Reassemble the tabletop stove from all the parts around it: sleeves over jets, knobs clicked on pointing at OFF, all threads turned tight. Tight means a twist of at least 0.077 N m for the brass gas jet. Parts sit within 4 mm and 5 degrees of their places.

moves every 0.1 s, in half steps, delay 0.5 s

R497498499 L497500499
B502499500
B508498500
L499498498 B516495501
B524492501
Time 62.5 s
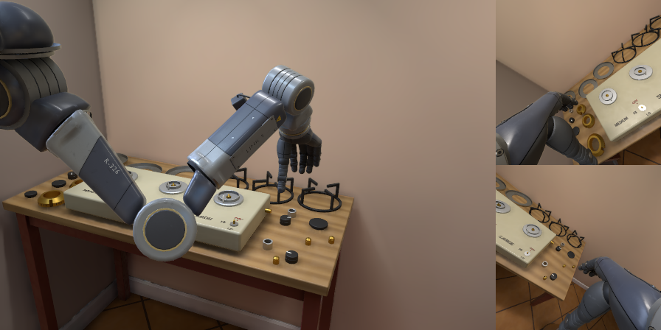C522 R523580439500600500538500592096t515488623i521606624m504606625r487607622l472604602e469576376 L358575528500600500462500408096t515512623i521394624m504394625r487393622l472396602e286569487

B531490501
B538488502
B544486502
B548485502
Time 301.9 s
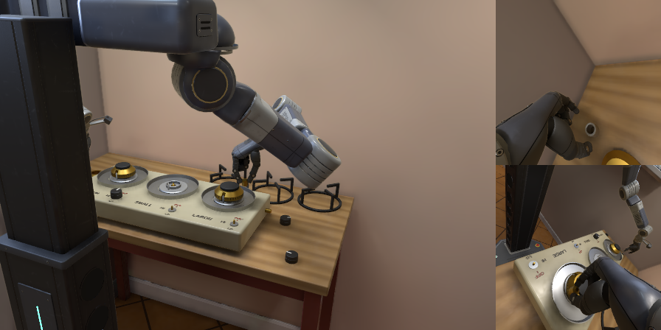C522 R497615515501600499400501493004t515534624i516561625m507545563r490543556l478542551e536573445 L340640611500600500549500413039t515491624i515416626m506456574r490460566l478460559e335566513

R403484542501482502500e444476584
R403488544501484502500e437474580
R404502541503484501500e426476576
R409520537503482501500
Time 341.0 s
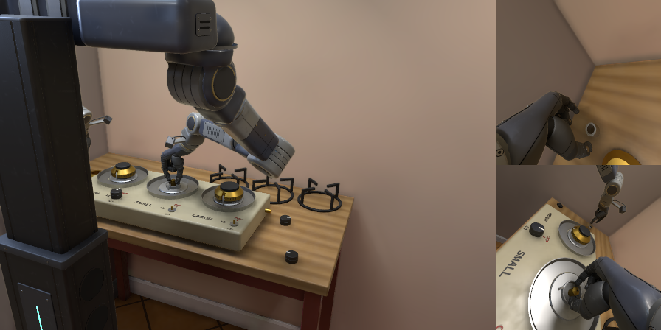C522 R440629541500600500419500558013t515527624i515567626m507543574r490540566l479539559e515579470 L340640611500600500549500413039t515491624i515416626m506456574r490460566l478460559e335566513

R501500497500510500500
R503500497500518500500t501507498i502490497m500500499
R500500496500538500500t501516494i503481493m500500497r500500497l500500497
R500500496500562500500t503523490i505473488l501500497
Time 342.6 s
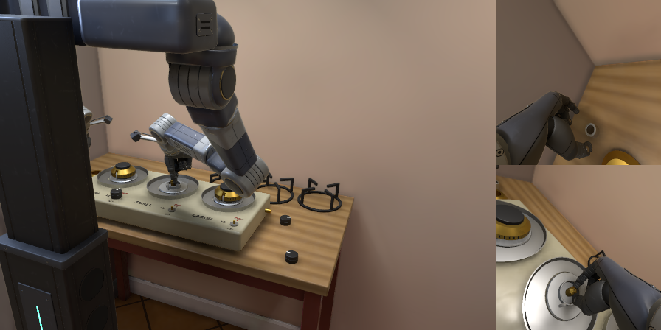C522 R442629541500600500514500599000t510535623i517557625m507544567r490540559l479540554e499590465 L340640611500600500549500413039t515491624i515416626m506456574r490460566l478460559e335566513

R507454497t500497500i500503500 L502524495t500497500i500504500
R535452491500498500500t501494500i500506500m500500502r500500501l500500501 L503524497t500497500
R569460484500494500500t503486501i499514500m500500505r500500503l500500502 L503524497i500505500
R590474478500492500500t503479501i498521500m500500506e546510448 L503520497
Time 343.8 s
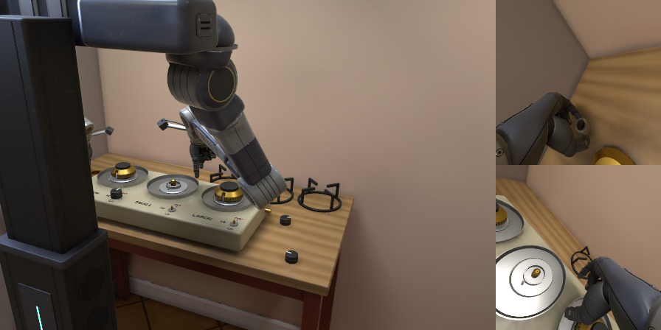C522 R465618537499600500508500600047t514504625i515589626m507544573r491539562l478540555e510592452 L341650610500600500549500413021t515479624i516431625m506457574r490460566l479461559e340570514

R598494477500492500500
R598494477500494500500
R598498477500494500500e532480471
R596506478500492500500e530478473
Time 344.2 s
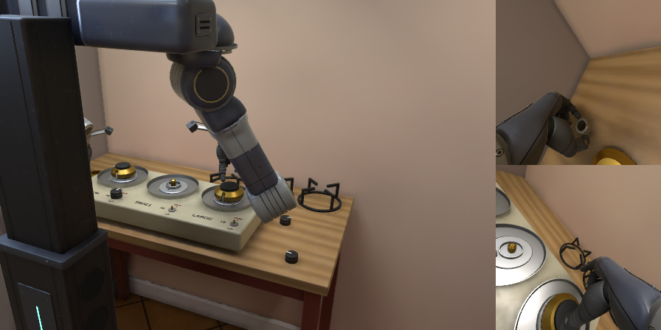C522 R486617532500600500502500600072t515488623i515605624m507544574r491539564l478540558e515593438 L340651610500600500549500413022t515479624i516428625m506457574r490460567l479461560e340570514

R594516477499492498500
R583538481500492500500
R566562483500492500500
R544580487500494500500
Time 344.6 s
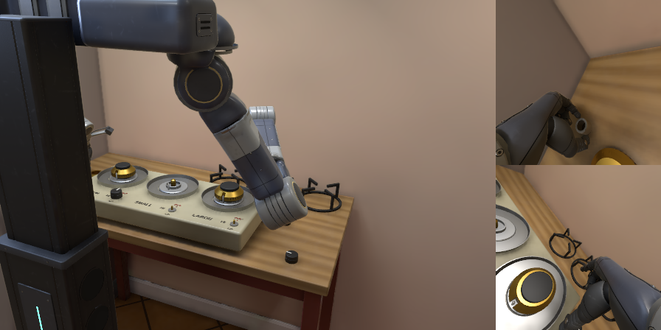C522 R507616528500600500497500600072t515488623i515606624m507544574r490540566l479539560e519591429 L341651610500600500549500413023t515480624i515428625m506457575r490460567l479461560e340570514

R523588493500494500500
R507574497499494498500
R499554498499494498500e495504504
R499528496e501500502
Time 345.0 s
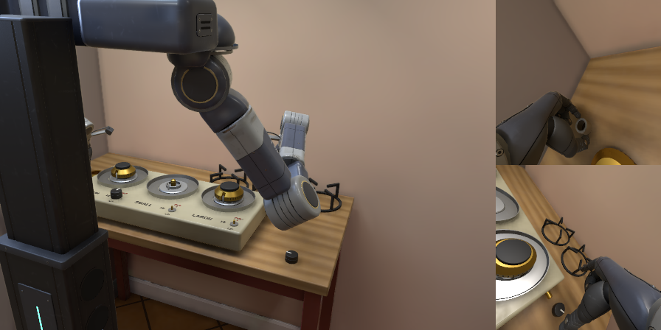C522 R527621524500600500491500600072t515488623i515606624m507544574r490540566l479539560e523588423 L341650610500600500549500413023t515480624i515428625m506457575r490460567l479461560e340570514

hold
hold
hold
hold
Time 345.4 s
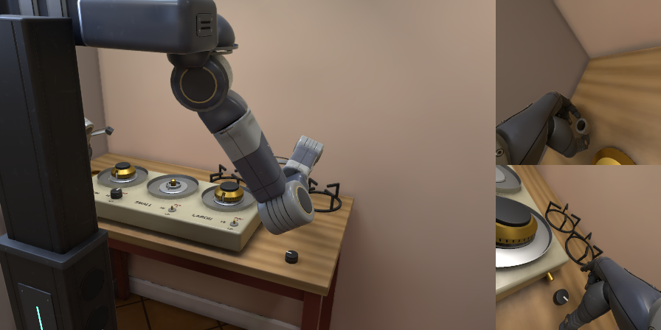C522 R534638522500600500486500599072t515488623i515606624m507544574r490540566l479539560e520590422 L341651610500600500549500413023t515480624i515428625m506457575r490460567l479461560e340570514

hold
R500500500
hold
hold
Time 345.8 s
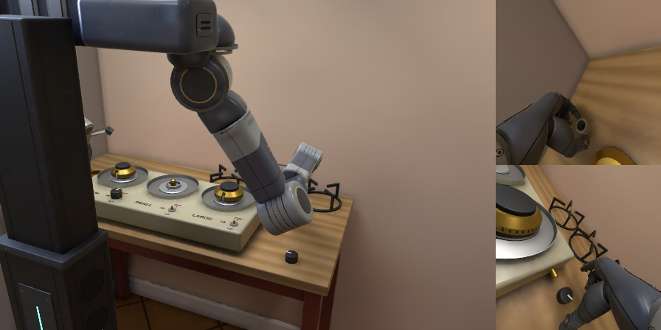C522 R533642522500600500485500599072t515488623i515606624m507544574r490540566l479539560e520591422 L341651610500600500549500413023t515480624i515428625m506457575r490460567l479461560e340570514

R499498498
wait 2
Lt500496500i500504500
hold
Lt500496500i500504500
Lt500497500i500505500
Lt500497500
Li500505500
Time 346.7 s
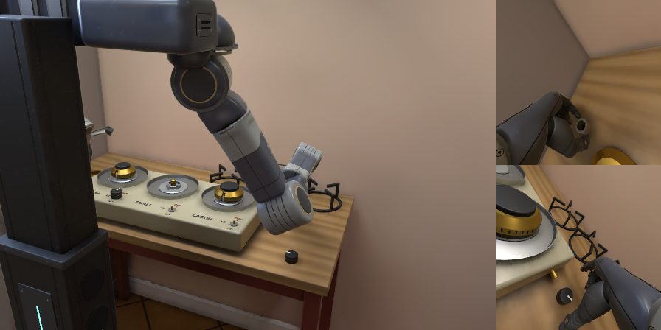C522 R533642522500600500485500599072t515488623i515606624m507544574r490540566l479539560e520591422 L341651610500600500549500413023t515480624i515428625m506457575r490460567l479461560e340570514

Lt500499500i500502499r500500499
Lt500495499i500506498m500500498r500500498l500500498
Lt501490498i501510497m500500497r500500497
Lt501489497r500500497l501500497
L501488497500504500500t500489498i501510498m500500497r500500497
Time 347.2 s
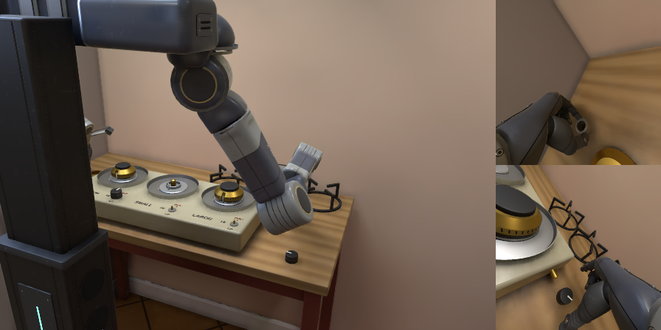C522 R533642522500600500485500599072t515488623i515606624m507544574r490540566l479539560e520591422 L341651610500600500549500413015t515475624i516433626m506457574r490460567l479461560e340570514

L502466495500510500500m500500497r500500497l501499497
L511442489500516500500m500500497r500500497e463480482
L530426478500524500500m500500497r500500497l500500498e453476473
L550426462500528500500m500500497r500500497l500500498e455482466
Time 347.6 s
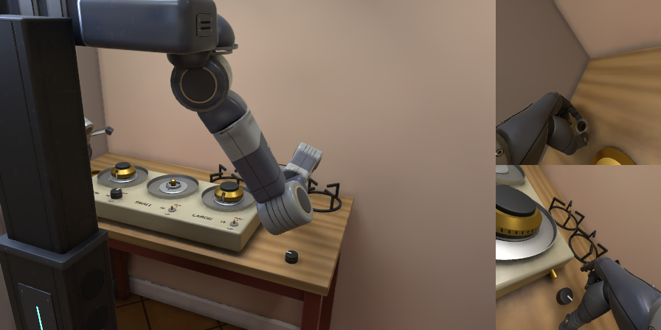C522 R533642522500600500485500599072t515488623i515606624m507544574r490540566l479539560e520591422 L341651610500600500549500413014t515475624i515435625m506456573r490460565l478461558e340570514

L567438451500528500500e463490465
L579454444499528498500m500500497r500499497l500499498e473496470
L583466442499528498500e481500473
L584472440500528500500m500500497l500499498e488500479
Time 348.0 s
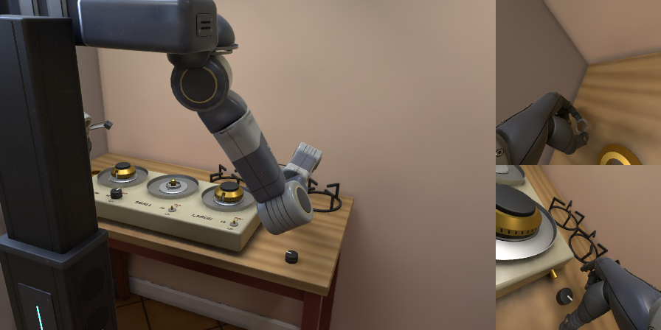C522 R533642523500600500485500599072t515488623i515606624m507544574r490540566l479539560e520591422 L342644610500600500543500410013t515474624i515435625m506456569r490460561l479460555e335568512

L584472440498528501500e490500485
L584472440497528499500m500499498r499499499l500499499e492498490
L584472440499528498500e496498495
L585472442500528500500e498496501
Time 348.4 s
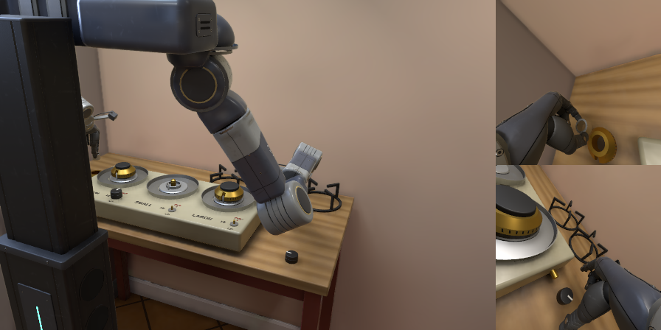C522 R533642522500600500485500599072t515488623i515606624m507544574r490540566l479539560e520591422 L355631600500600501523501403013t515474624i515435625m506456566r490460558l479460553e327565504

L582474440500528500500r500498499e500496506
L582472440499528498500e502494510
L582472440497528499500
L583472442500528500500
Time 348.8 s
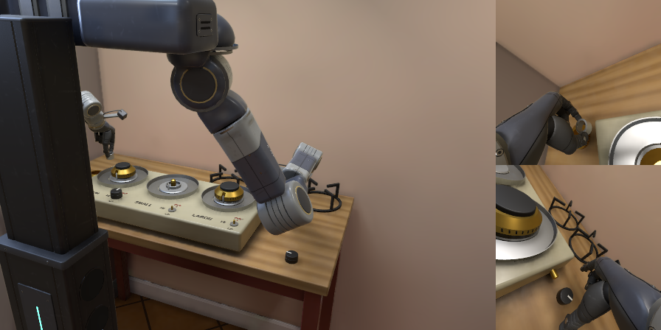C522 R533642522500600500485500599072t515488623i515606624m507544574r490540566l479539560e520591422 L375624586500600500500500400014t515474624i515435625m506456563r490459556l478458551e324566500

L582472440500528500500
L584472440500528500500e519494533
L584472440499528498500e524490540
L582472440499528498500e529494542
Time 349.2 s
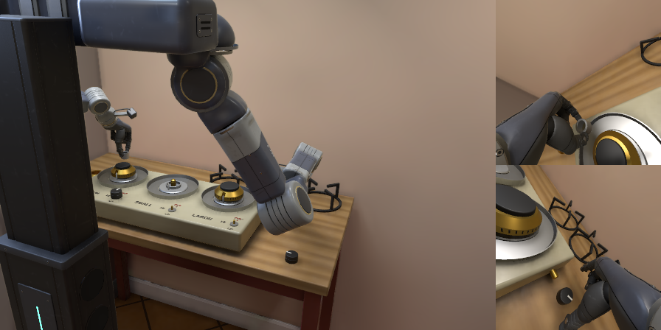C522 R533642522500600500485500599072t515488623i515606624m507544574r490540566l479539560e520591423 L393618573500600500479500402014t515474624i515435625m506455563r490457556l478458551e323565500

L582472440500528500500e537496546
L582480440500528500500e546500547
L582494440500528500500e551506543
L573518446497528499500e546514530
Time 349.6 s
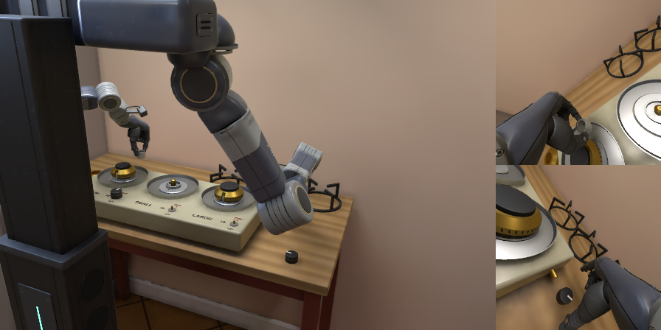C522 R533642522500600500485500599072t515488623i515606624m507544574r490540566l479539560e520590423 L412612561500600501459501409014t515474624i515435625m506455563r490457556l478458551e327564505

L553546460499528498500e532518511
L531560475500526500500e515516501
L512552487500522500500e503506497
L503532497501514497500e497498497
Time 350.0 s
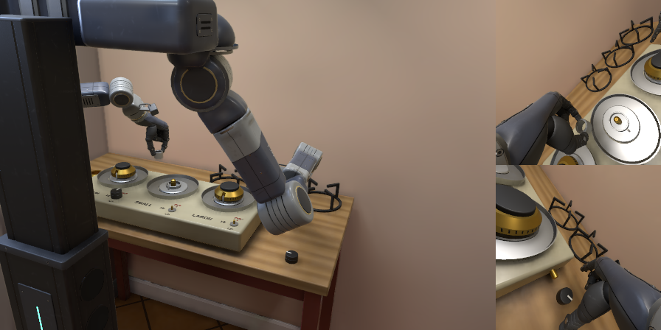C522 R533642522500600500485500599072t515488623i515606624m507544574r490540566l479539560e520590422 L430608548500600501440500420014t515474624i515435625m506455563r490457556l478458551e334563515

L497514499499506498500e497498497
L497502499
hold
hold
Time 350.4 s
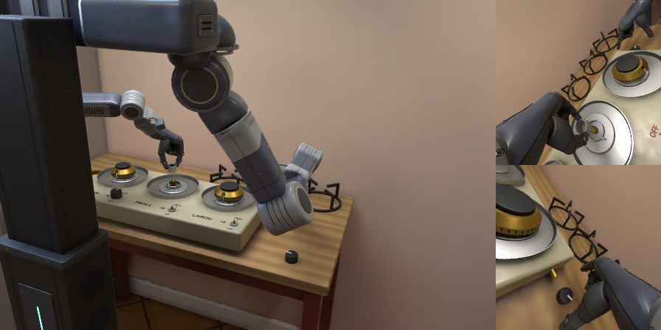C522 R533642522500600500485500599072t515488623i515606624m507544574r490540566l479539560e520591422 L440618541499600500425499433014t515474624i515435625m506455563r490457556l478458551e342567519

L500508500
L499518503
L499524503
L501524502
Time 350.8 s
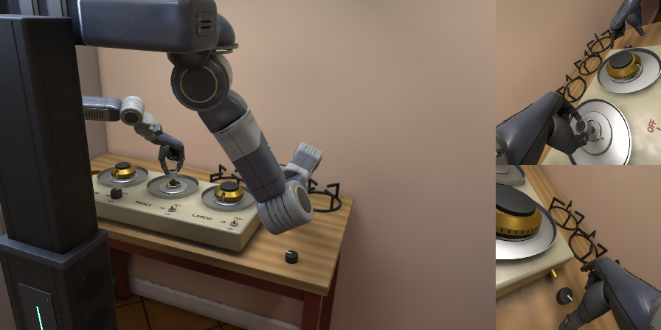C522 R533642522500600500485500599072t515488623i515606624m507544574r490540566l479539560e520590422 L441620541500600500422500437014t515474624i515435625m506455563r490457556l478458551e341566518

L499522498
L499522498
L499518498502500499500
L497514499
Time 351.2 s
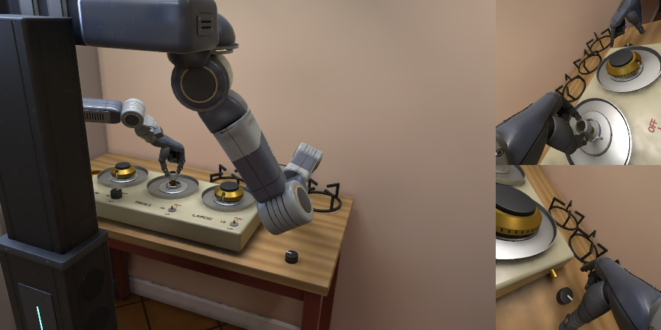C522 R533642522500600500485500599072t515488623i515606624m507544574r490540566l479539560e520590422 L441622541500600500422500437014t515474624i515435625m506455563r490457556l478458551e341567518

hold
L499502498
hold
hold
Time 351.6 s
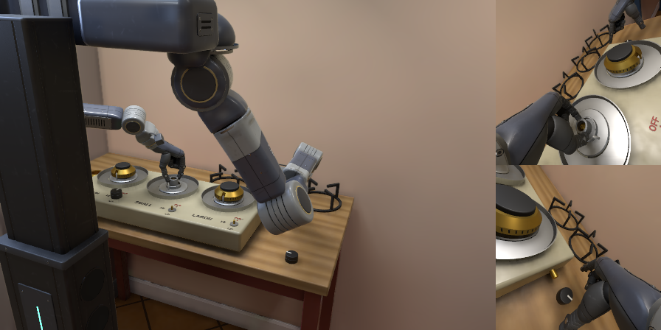C522 R533642522500600500485500599072t515488623i515606624m507544574r490540566l479539560e520590422 L441628541500600500423500437014t515474624i515435625m506455563r490457556l478458551e342570516

hold
Ri501500500m499500504
Ri504500500m498505523
Ri507500500m498522542
Ri507501500m501554545
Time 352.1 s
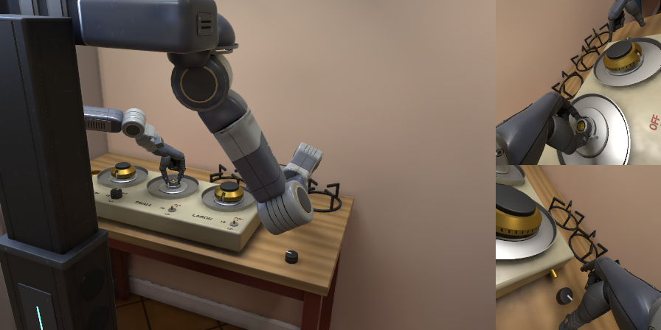C522 R533642522500600500485500599072t515488623i515606624m507544574r490540566l479539560e520590422 L441630541500600500423500437014t515474624i515435625m506455563r490457556l478458551e342571515

Ri502500500m502553528
Ri502500500m501541509
Rm500519500
Rm500508500
R499500498t500504501i500493501m500494500 Lt500492498i502508498
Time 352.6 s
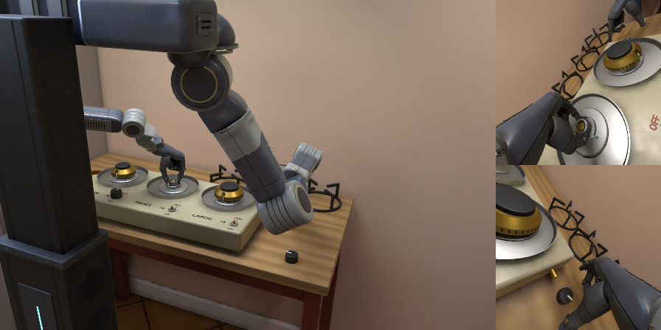C522 R533642522500600500485500599077t515487623i521606624m505554607r490540566l479539560e520590423 L441630541500600500423500437014t515474624i515435625m506455563r490457556l478458551e342571515

R498510494t500512502i500483502m500488500 L499498498t500497499i501503499
R496520491t500513501i500484501m500488500 L499496498t500501500i500499500
R497526493502498499500t500513500i500487500m500488500 L499494498502500499500t500502500i499498500
R499526496t500510500i500489500m500488500 L500492500t500503500i499497500
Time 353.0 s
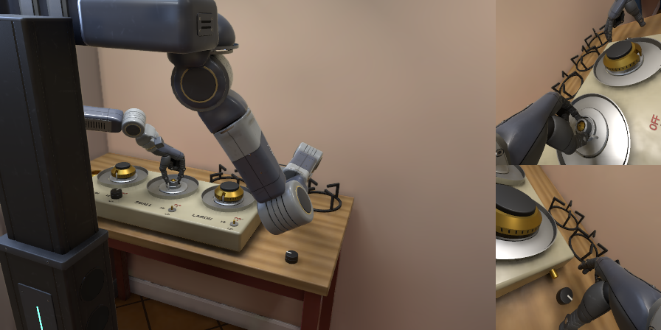C522 R533642522500600500485500599096t515488623i524606624m506605625r490540566l479539560e520590423 L441630541500600500423500437014t515474624i515435625m506455563r490457556l478458551e342571515

R499526498t500512500i500488500m500488500 L504478505t500504500i500496500
R497526499t500513500i500495500m500488500 L512462515t500511500i500488500m500501505r500502504l501502503
R499522498i500495500m500495500 L528462534500502500500t500516500i500483500m500502507l500501503e528470545
R499516498t500503500m500496500 L542470554500504500500t500513500i500486500m500502508r500502507l501502505
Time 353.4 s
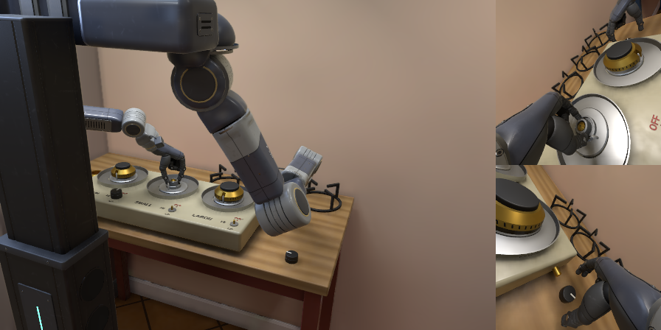C522 R533645521500600500485500599077t515500625i524589625m506594625r490540566l479539560e519591422 L441629541500600500423501437016t515475624i515433625m506455563r490457556l478458551e342571515

R500508500t500498500i500499500m500499500 L550484564500506500500m500500506r500500504l500501503
Rt500505499i500497499m500495499r500500499l500500499 L553496565500506500500m500499505r500500503l500500502
Rt500502500i500499500m500499500r501500500 L553504565500506500500r500500502l500500502
R499498496t500507499i500496500m500497499r500500499 L553508565502506499500r500500502e564480533
